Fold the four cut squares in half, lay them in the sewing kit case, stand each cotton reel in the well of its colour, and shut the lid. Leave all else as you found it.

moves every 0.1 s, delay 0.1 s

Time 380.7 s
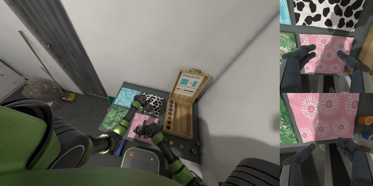C555 R501715296500600500595500470056t500463645i512536647m488536647e564657218 L516715342500600500595500469056t500537646i512465646m488465646e456656272

R501543496 L500542497
R500539498 L500539498
R500535499 L500535499
R500528499 L500528499
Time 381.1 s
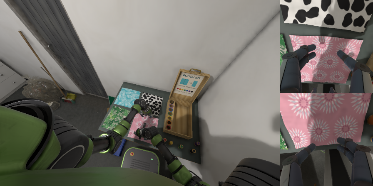C555 R502731295500600499595500470056t500463645i512536647m488536647e564657218 L516731341500600499595500470056t500537646i512465646m488465646e457656273

R500523499 L500522499
R500516499 L500516499
R500510499 L499511499
R500505499
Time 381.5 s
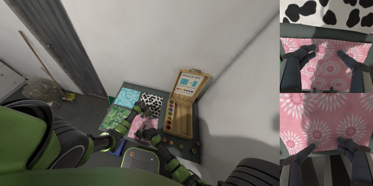C555 R502738295500600500595500470056t500463645i512536647m488536647e563657220 L516738341500600500595500469056t500537646i512465646m488465646e458656275

hold
L500500499
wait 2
R500501499 L500501499
R500503499 L500502499
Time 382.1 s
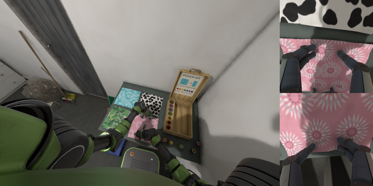C555 R502739295500600500595500470056t500463645i512536647m488536647e563657220 L516739341500600500595500470056t500537646i512465646m488465646e458656275

R499504499 L500503499
R499503499 L500503499
R499502499
hold
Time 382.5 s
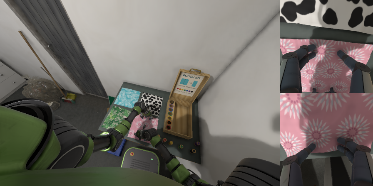C555 R502740295500600500595500470056t500463645i512536646m488536647e562657220 L516740341500600500595500470056t500537646i512465646m488465646e458656276

hold
R500502499t500504500i500496500m500496500 Lt500496500i500504500m500504500
R500502499500500499500t500505500i500495500m500495500 L500502500501500501500t500495500i500505500m500505500
hold
Rt500505500i500495500m500495500 Lt500499500i500505500m500505500
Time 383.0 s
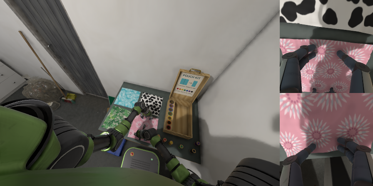C555 R502740295501600500595499470054t500464645i512536646m488535647e562657221 L516740341500600500595500470054t500536646i512465646m488465646e459656276

Rt500499500i500495500m500495500 L499502500i500505500m500505500
Rt500499500i500495500m500495500 Li500505500m500505500
Ri500495500m500495500 Li500505500m500505500
Ri500495500m500495500 Li500505500m500505500
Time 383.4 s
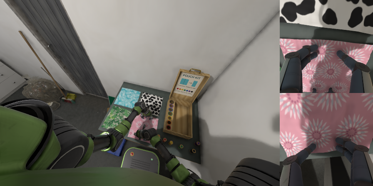C555 R502740295501600500595499470051t500464645i512532647m488531647e562657221 L516740341499600500595501469049t500536645i512471647m488470647e459656276

Ri500495500m500495500 Li500505500m500505500
Ri500495500m500495500 Li500505500m500506500
Ri500494500m500494500 Li500505500
Lt500499500i500505500m500501500
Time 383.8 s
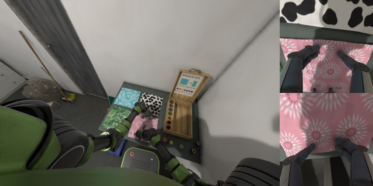C555 R502740295501600500595499470050t500463645i512531647m488530647e562657221 L516740341499600500595501469047t500536645i512475647m488470647e459656276

Ri500499499m500494499 Li500505500
Rm500494499 Li500505500
Rm500494499 Li500505500
Rm500495500 Li500505500
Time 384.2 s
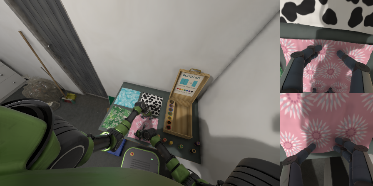C555 R502740295501600500595499470047t500464645i512530646m488525647e562657221 L516740341499600500595501469044t500536645i512482647m488470647e459656276

Rt500499500 Li500505500
Rt500500501m500499500 Li500506500
Rt500512498i500491498m500491497 Lt500495499i500505498m500505499
Rt500525494i500482496m500482494 Lt500482496i500514494m500514496
Rt500534488i500476493m500476491 Lt500471491i500522490m500523493
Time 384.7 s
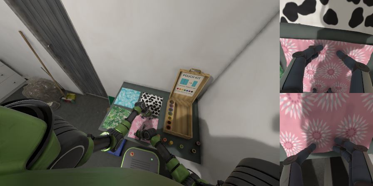C555 R502740295501600500595499470038t500467645i512526645m488520645e563657221 L516740341499600501595501470038t500533645i512485646m488472647e459656276

Rt500528489i500479493m500479492 Lt500470489i500523490m500526492
Rt500492505i500506504m500507505 Lt500478491i500518493m500520493
Rt500488509i500507506m500508507 Lt500487495i500514496m500514496
Rt500490508i500506506m500507506 Lt500489496i500514495m500509498
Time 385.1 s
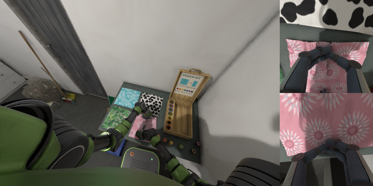C555 R502741295501600500595499470004t500488640i512511643m488507643e562657221 L516741341499600501595501470000t500507637i512502640m488497639e459656275

Rm500500502 Lt500488495i500516493m500508498
Rt500501502i500498501m500498501 Lt500487494i500516492m500508497
Rt500502501i500496501m500497501 Lt500486494i500517492m500509497
R500500500t500503500m500496500 L500500499t500485493i500517491m500509496
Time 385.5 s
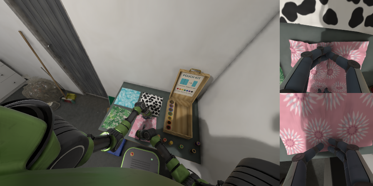C555 R502740295501600500595499470009t500485645i512513647m488509646e563657221 L516740341499600501595501470000t500507639i512504642m488500640e459656276

Rt500504500i500494500m500495500 Li500518490m500510495
Rt500504500i500499499m500495500 Lt500484491i500518490m500510495
Rt500504500m500495500
Rt500504500m500495500 Lm500510495
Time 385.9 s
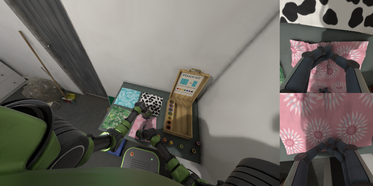C555 R502740295502600500595498470002t500489645i512512647m488504647e562657221 L516740341499600501595501470000t500506640i512505643m488501641e459656276

Rt500504500m500498500 Lt500484492m500511495
Rt500496500i500501500m500509499 Lt500484491
R501499501501500501500t500486500i500510500m500520498 L500499500
R502497502501500502500t500477500i500518500m500532497 L500497500499500499500t500483491m500511494
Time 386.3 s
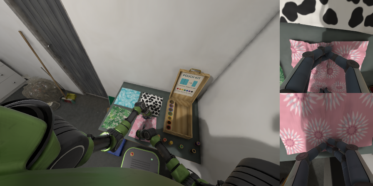C555 R502740295501600500595499470000t500492645i512511646m488505647e562657221 L516740341499600501595501470000t500506640i512505643m488501642e459656276

R502494502t500468500i500524501m500532499 L500494500
R501494501t500479500i500519500m500519501 L500492500
R500495499t500490500m500507501 L500491499
R500496499 L500491499m500512494
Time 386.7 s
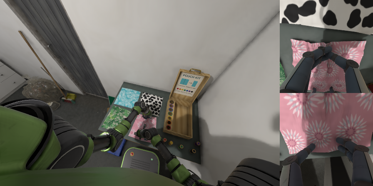C555 R502738296500600500595501470059t500461645i512535647m488539646e562657220 L516738341500600500595500470000t500505640i512506643m488501642e458656275

L500490499
Rt500501500 L499491499
L499492499
L500494499t500483490
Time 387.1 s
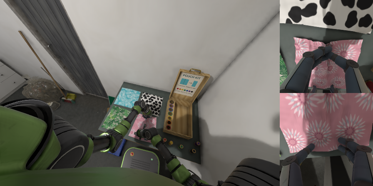C555 R502738296500600500595500470061t500461646i512538647m488538646e563657220 L516735341500600500595500470000t500505640i512506643m488501642e458656275

L500496499
hold
hold
hold
hold
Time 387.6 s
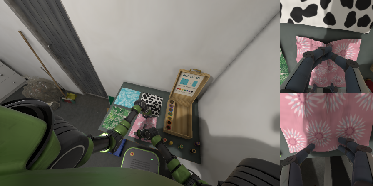C555 R502738296500600500595500470060t500461646i512538646m488538646e563657220 L516734341500600500595500470000t500505640i512506643m488501642e458656274

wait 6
R501502500499500499500
R502504501499500498500
R502506501
R501507500
R500506500
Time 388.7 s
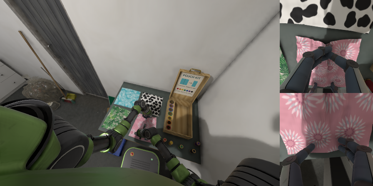C555 R503739296501600499595499470060t500461646i512538646m488538646e562657221 L516734341500600500595500470000t500505640i512506643m488501642e458656274

R500505499
R500504499
Rt500499500
hold
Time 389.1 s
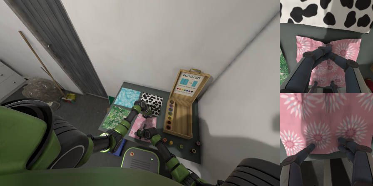C555 R503740296501600500595499470060t500462645i512538646m488538646e562657221 L516734341500600500595500470000t500505640i512506643m488501642e458656274

hold
Rt500505500i500495500m500495500
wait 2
Rt500500501m500495500
Ri500495500
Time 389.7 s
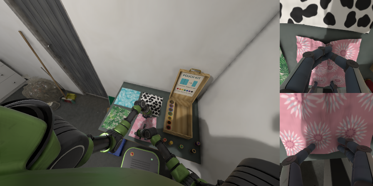C555 R503740297501600500595499470058t500462645i512537646m488537646e562657221 L516734341500600500595500470000t500505640i512506643m488501642e458656275

Ri500500501m500495500
Ri500501500m500495500
Rm500495500
Rm500495500
hold
Rm500495500
hold
Rm500495500
hold
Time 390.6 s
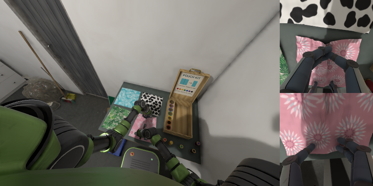C555 R503740297501600500595499470056t500462646i512537646m488532647e562657221 L516734341500600500595500470000t500505640i512506643m488501642e458656275

Rt500501500i500499500m500499500
Rt500513498i500490499m500490498
Rt500525493i500481496m500481495
Rt500534488i500475493m500473492
Rt500530489i500477494m500476493
Rt500519493i500482495m500482495
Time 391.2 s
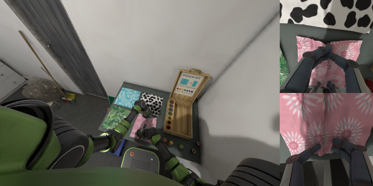C555 R503741296501600499595499470018t500483640i512521643m488516643e562657221 L516734341500600500595500470000t500505640i512506643m488501642e458656274

Rt500511498i500487497m500487497
Rt500510497i500486496m500489497
Rt500512495i500485495m500488496
Rt500512495i500488496m500487495
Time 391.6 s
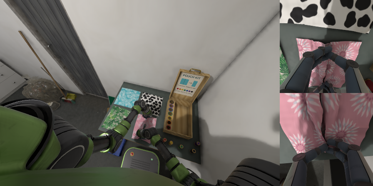C555 R503741296501600499595499470000t500496637i512507641m488504641e562657221 L516734341500600500595500470000t500505640i512506643m488501642e458656274

Rm500487495
Rt500513494i500489496m500486495
Rt500514493i500488495m500485494
Rt500515492m500485493
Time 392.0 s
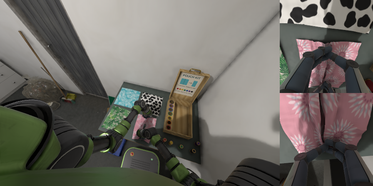C555 R503741296501600499595499470000t500496639i512504642m488503643e562657221 L516734341500600500595500470000t500505640i512506643m488501642e458656274

Ri500487494m500484492
Rt500516491
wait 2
Rm500483492
Rt500516491
hold
Rt500517490i500487493
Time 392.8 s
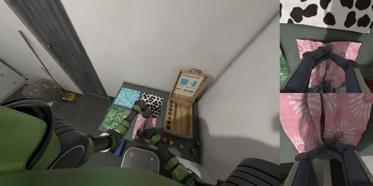C555 R503740296501600499595499470000t500497640i512504643m488503643e562657221 L516734341500600500595500470000t500505640i512506643m488501642e458656274

Ri500486493
hold
hold
Rm500483491
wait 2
R499501499
R499498499 L500499500
R499494499501500501500 L500497500
R499489499m500483491 L500496499
R499482499t500516491i500487493m500483491 L500494499
R499477498500500501500 L501492498t500508506i500494504m500495505
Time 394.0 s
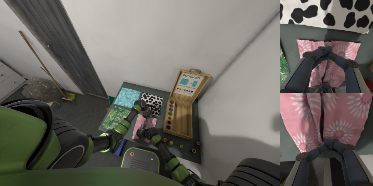C555 R503739296501600500595499470000t500499639i512502642m488500643e562657220 L516734341500600500595500470000t500505640i512506643m488501642e458656274

R499473498 L501489499t500506506m500496505
R499471498i500486493 L501486499t500504504i500491502m500495503
R499469499m500484491 L501483499t500499502i500493501
R499468500 L501481499t500496500
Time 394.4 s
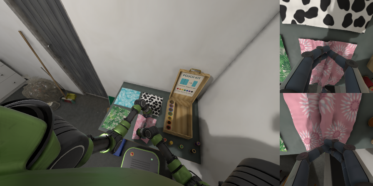C555 R502731296500600500595500470000t500500639i512502643m488500643e563657219 L516730341500600500595500470000t500510645i512501646m488497646e457656273

R499475499 L500484499
Rt500516490m500484491 L500490499t500492496i500507497m500507497
Rt500491507i500504504m500503504 Lt500482489i500516491m500516492
Rt500493507i500503504m500504504 Lt500474482i500523486m500523487
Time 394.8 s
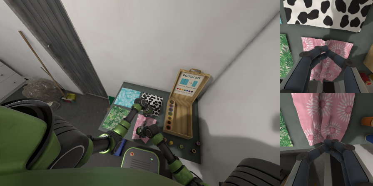C555 R502722296500600500595500470000t500500639i512502643m488500643e564657218 L516725341500600500595500470000t500506644i512498646m488497646e457656273

Rt500495505i500501503 Lt500480488i500517491m500517491
Rt500501500i500497499m500497498 Lt500488493i500510494m500510494
Rt500506497i500494497m500494497 Lt500493496i500506497m500506497
Rt500492501i500508501m500508501 Lt500505500i500494500m500494500
Rt500473504i500530503m500529503 Lt500525503i500480502m500480502
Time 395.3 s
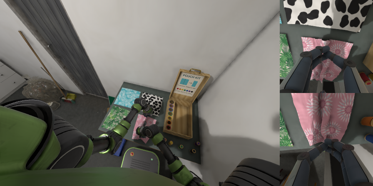C555 R502722296500600500595500470000t500496644i512504646m488503646e564657217 L516725341500600500595500470000t500503642i512500645m488500645e457656273

Rt500453501i500545501m500543501 Lt500533504i500467503m500467503
Rt500461500m500535500 Lt500532503
Rt500476498i500524498m500526498 Li500477500m500477500
Ri500511498m500514498
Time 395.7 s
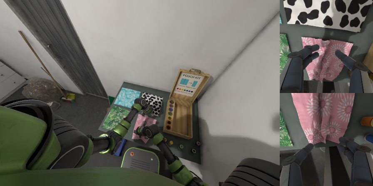C555 R502722296500600500595500470073t500453647i512544648m488541648e564657217 L516725341500600500595500470048t500535646i512470648m488470648e457656273

hold
Lm500498500
Lt500499500i500500499
R500500500 L499500499i500501500
R499501500 L499501499
R499502501 L499502499
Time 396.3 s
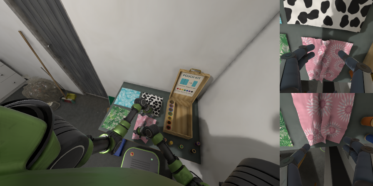C555 R502722296500600500595500470087t500448646i512552647m488552647e564657217 L516725341500600500595500470061t500540645i512462646m488461647e457656273

R498503501 L499502499
R498503501 L499502499
R498503501 L499502499
R498503501 L499503498
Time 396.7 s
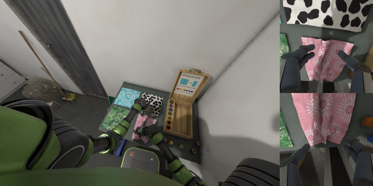C555 R502723296500600500595500470087t500448646i512552647m488552647e564657218 L516726341500600500595500470060t500539645i512462647m488462647e457656273

R498503502 L499503498
R498503502 L499503498
R499503502 L499503499
R499503502 L499503499
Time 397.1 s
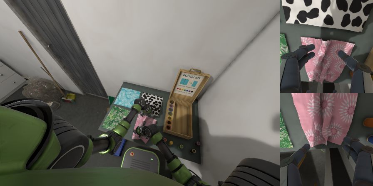C555 R501724297500600500595500470087t500448646i512552647m488552647e563657219 L516727341500600500595500470060t500539645i512462647m488462647e457656272

R499503502500500499500 L500503499
R498503502 L500503499
R498503501 L499502499
R498503501 L499502499
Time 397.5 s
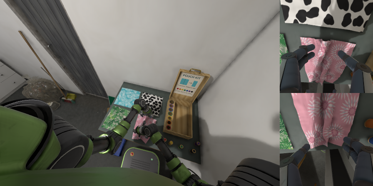C555 R501725298500600500595499470087t500448646i512552646m488552647e562657220 L516728341500600500595500470060t500539645i512462647m488462647e457656273

R498503501 L499502499501500501500
R498503501 L499503499
R498503502 L499503498
L499503498500500500500
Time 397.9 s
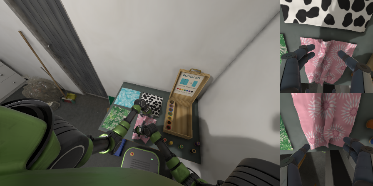C555 R500726299501600500595499470087t500448646i512552647m488552647e562657221 L515729341499600500595501470060t500539645i512462647m488462647e457656272

R498502502 L499503498
R499503501 L499503499
R498504501 L499503499
R499504501 L499503499
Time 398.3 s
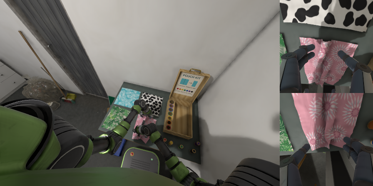C555 R500727300501600500595499470087t500448646i512552646m488552647e561658222 L515730340499600500595501470060t500539645i512462647m488462647e457656272

R499507501 L500505499
R500509500 L500507499
R500512500 L500509499
R500513499 L500509499
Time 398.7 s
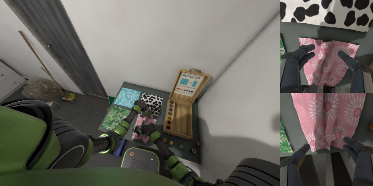C555 R500730300501600500595499470087t500448646i512552646m488552647e561658223 L515732340499600500595501470060t500539645i512462647m488462647e457656273

R500513499 L500509499
R500513499 L500509500
R499512499 L500510499
R499513499 L500509499
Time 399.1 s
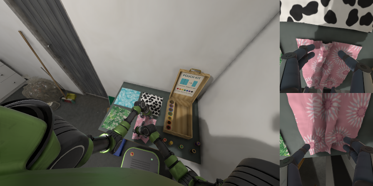C555 R500733300501600500595499470087t500448646i512552646m488552647e560658224 L515735340499600500595501470060t500539645i512462647m488462647e457656273

R499512499 L499509499
R500511499 L500508500
R500509499 L499507499
R500508499 L500506499
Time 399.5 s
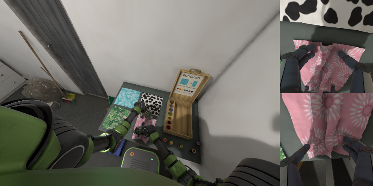C555 R499738300501600500595499470087t500448646i512552646m488552647e560658225 L515739340499600500595501470060t500539645i512462647m488462647e458656274

R500505499
R500503499 L500502499
hold
Rt500499500 Lm500501500
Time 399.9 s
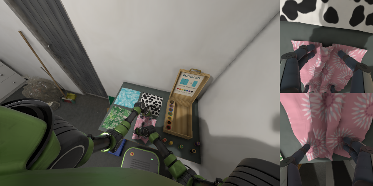C555 R499740300501600500595499470087t500448646i512552646m488552647e559658225 L515740341499600500595501470060t500539645i512462647m488461647e458656275

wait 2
Rt500493499i500506500m500505500
Rt500483499i500516500m500516500
Rt500472497i500527498m500527498
Rt500482500i500525497m500527497 Lm500502500
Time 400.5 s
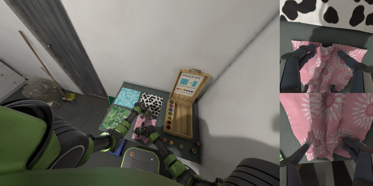C555 R499740301500600500595499470098t500441645i512557647m488555647e559658226 L515740341499600500595501470060t500539645i512462647m488461647e458656275

Rt500492500i500509499m500520495 Lt500500501
Rt500501501i500497501m500503499
Rt500503501m500493502
Ri500497501m500491503
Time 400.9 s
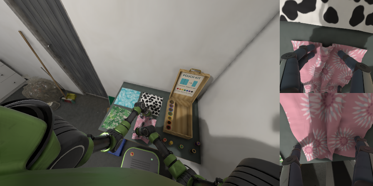C555 R500741300501600500595499470126t500423645i512577646m488583644e559658225 L515740341499600500595501470060t500539646i512462647m488462647e458656275

hold
Lt500501500
hold
Rt500501500
hold
Ri500499500
hold
Lt500501500
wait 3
Lm500501500
Li500499500m500501500
Lm500501500
Lm500501499
Lt500501499
hold
Lm500499501
